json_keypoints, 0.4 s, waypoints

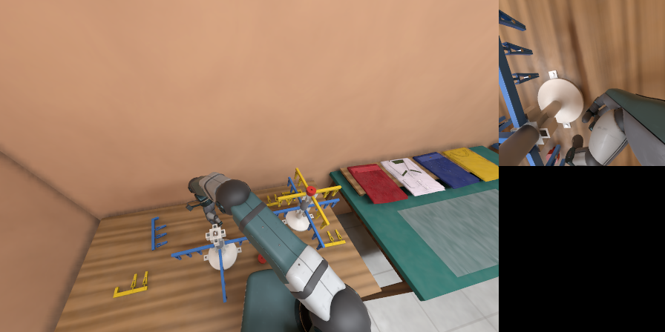R 326 356 108, -57 -78 -26, 12 23 -97, 14, tips 17 26 106, 17 67 107, 6 43 74. Base. Head 8 46. Camera 19 184 882, 68 9 -72, 13 -99 0
{"arm": {"points": [394.2, 449.2, 139.3, 323.9, 351.5, 125.0, 327.9, 359.5, 91.7], "thumb": [17.0, 25.9, 106.3], "index": [17.2, 67.5, 107.3], "middle": [6.5, 43.3, 74.0]}, "base": [0.0, 0.0, 0.000], "head": [0.133, 0.810]}

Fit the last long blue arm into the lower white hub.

{"arm": {"points": [403.3, 548.0, 153.8, 367.0, 448.5, 94.6, 371.4, 470.2, 66.4], "thumb": [16.9, 25.9, 106.3], "index": [17.1, 67.3, 107.3], "middle": [5.7, 43.9, 73.8]}}
